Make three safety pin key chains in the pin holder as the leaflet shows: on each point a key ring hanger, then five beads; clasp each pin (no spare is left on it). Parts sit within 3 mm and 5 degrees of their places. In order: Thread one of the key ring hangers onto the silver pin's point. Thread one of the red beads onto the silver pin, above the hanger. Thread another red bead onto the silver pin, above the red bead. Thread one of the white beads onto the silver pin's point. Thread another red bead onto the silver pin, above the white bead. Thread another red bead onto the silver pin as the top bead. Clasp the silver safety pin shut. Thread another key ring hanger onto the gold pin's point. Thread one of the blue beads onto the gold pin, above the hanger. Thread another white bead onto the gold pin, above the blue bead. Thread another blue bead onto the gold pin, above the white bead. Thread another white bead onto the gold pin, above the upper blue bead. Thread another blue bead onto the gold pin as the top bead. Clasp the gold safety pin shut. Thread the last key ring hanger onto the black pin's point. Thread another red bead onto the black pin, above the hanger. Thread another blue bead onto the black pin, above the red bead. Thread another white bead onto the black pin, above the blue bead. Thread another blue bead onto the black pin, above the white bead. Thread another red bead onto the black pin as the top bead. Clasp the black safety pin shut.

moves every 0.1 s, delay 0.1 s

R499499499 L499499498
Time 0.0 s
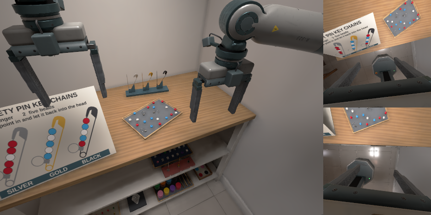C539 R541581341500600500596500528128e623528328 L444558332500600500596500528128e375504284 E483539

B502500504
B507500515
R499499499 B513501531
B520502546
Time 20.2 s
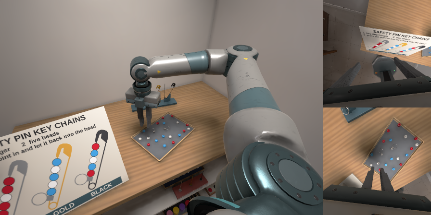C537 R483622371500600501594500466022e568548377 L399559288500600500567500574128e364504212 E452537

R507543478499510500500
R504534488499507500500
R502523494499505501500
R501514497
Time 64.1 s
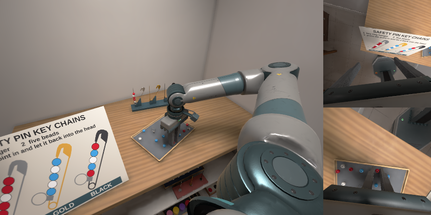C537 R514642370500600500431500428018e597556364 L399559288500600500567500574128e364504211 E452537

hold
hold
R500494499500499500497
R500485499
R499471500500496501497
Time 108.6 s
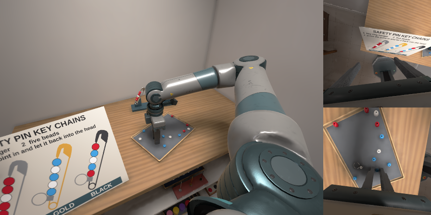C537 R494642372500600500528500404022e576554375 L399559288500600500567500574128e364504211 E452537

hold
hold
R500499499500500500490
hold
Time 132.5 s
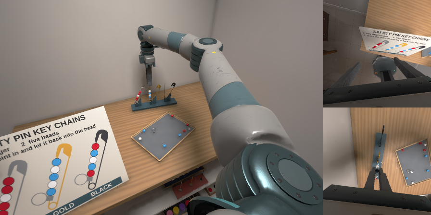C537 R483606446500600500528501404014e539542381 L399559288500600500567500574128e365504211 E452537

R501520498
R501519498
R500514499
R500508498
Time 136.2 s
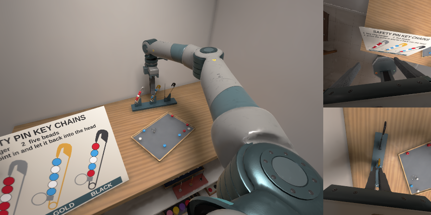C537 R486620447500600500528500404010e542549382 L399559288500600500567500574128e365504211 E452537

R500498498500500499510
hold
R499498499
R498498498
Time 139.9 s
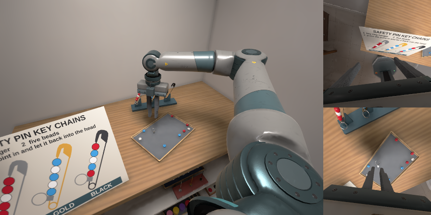C537 R490621390498600492598500478020e574549375 L399559288500600500567500574128e364504211 E452537

R501537487497474500500
R501528493497475500500e489505503
R501517496498482500500e492502503
R501509498
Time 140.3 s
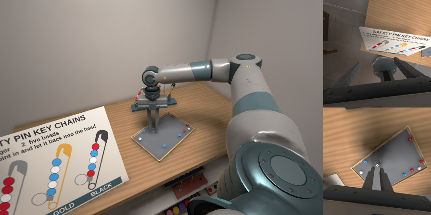C537 R491634385501599489600500507020e572553376 L399559288500600500567500574128e364504211 E452537

hold
hold
hold
hold
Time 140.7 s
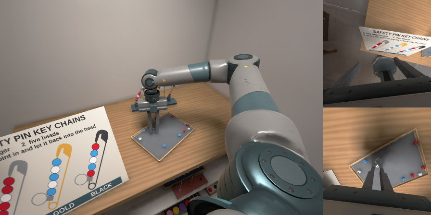C537 R491637385502599488599500516020e572553376 L399559288500600500567500574128e364504211 E452537

hold
R500507499500501500500
R500514499
R501516499
R500513499
R500507499
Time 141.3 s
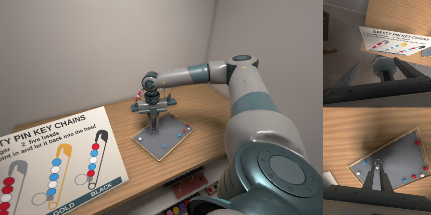C537 R491640385502599488599500515020e571554377 L399559288500600500567500574128e364504211 E452537

R500503499501501500488
hold
hold
R500499498500500500500
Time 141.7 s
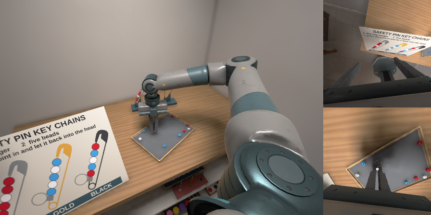C537 R491642385502599488599500514009e571555377 L399559288500600500567500574128e364504211 E452537

R500498498500501500497
R500490498500508500505
R500481499500517500500
R499472500501524501500
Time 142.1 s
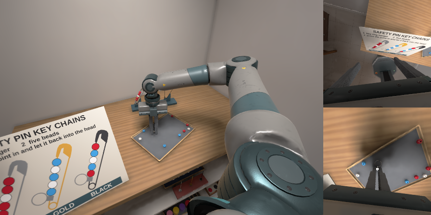C537 R491641385501599488599500510009e571555376 L399559288500600500567500574128e364504211 E452537

R500468501501528500500
R500466502501528500500
R500466504501528500500
R500467507501528500500
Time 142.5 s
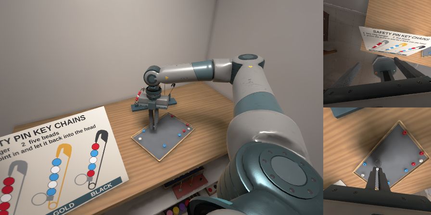C537 R491630386497599490597500477009e575552375 L399559288500600500567500574128e364504211 E452537

R501468510501529499500
R502469513501529499500e504489498
R503471516501529499500
R504474519501528499500
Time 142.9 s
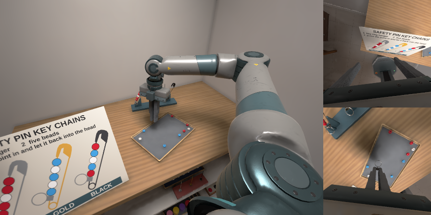C537 R491622389495600492587500451009e577550374 L399559288500600500567500574128e364504211 E452537

R504476522501528499500
R505478524501528499500
R505480526502528499500
R505482527502528499500
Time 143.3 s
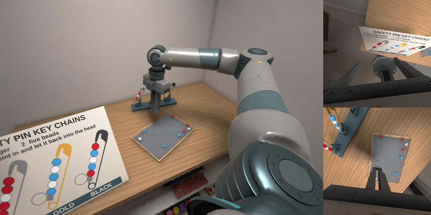C537 R492614397494600494568500426009e577548374 L399559288500600500567500574128e364504211 E452537

R505483528502528499500
R505483528501528499500
R505483528501529499500
R506484528501529499500
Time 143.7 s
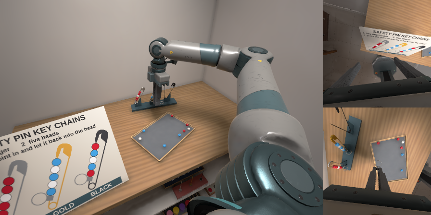C537 R494608407494600497538500407009e576546374 L399559288500600500567500574128e364504211 E452537

R506484528501529499500
R506485528501528499500e490492503
R506485529501528499500e489490503
R506486529501528498500
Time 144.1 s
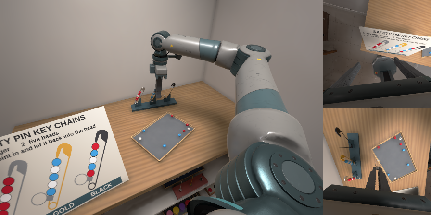C537 R496605415494600499511500401009e575545375 L399559288500600500567500574128e364504211 E452537

R506486529501528498500
R507487529500528498500
R507487529500529499500
R507488529500529499500
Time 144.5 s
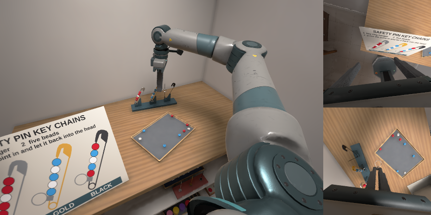C537 R498601425496600500480499402009e571542376 L399559288500600500567500574128e364504211 E452537

R507488529501529499500
R506489530501528499500
R506490530501528499500
R506491530500528499500
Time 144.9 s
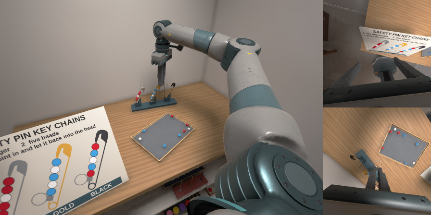C537 R500597436497600501447499415009e564540377 L399559288500600500567500574128e364504211 E452537

R506492530500528498500
R507493530500528499500
R507495530500528499500
R507500529500528499500
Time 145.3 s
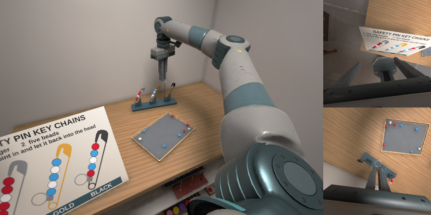C537 R502595446498600501423499436009e556539379 L399559288500600500567500574128e364504211 E452537

R506505527500529499500
R505510520500529499500
R503513512500527499500
R501511505500519499500
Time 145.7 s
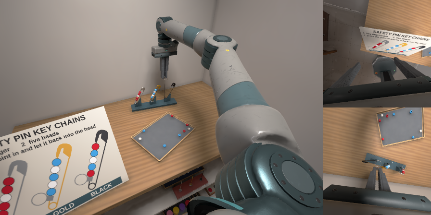C537 R504598454499600500407499463009e548540380 L399559288500600500567500574128e365504211 E452537

R501507501
hold
R500500498
hold
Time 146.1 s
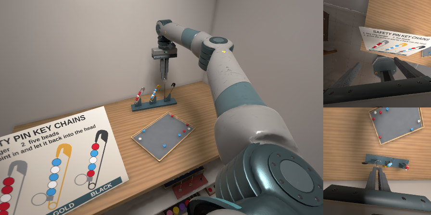C537 R504600455500600500404500472009e547540381 L399559288500600500567500574128e364504211 E452537

hold
hold
R500498498500501500500
hold
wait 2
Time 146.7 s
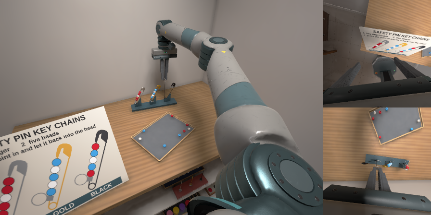C537 R504600455500600500404500473009e546541381 L399559288500600500567500574128e364504211 E452537

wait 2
R502505498
R504511498
R504515498
R503514498
R501513498
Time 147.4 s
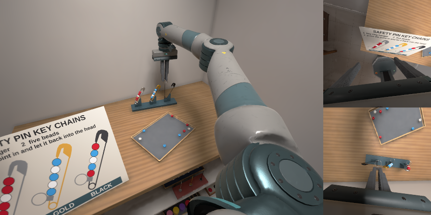C537 R505603455500600500404500473009e548542381 L399559288500600500567500574128e364504211 E452537

R500514498
R500519498
R500527498e498510500
R500536498
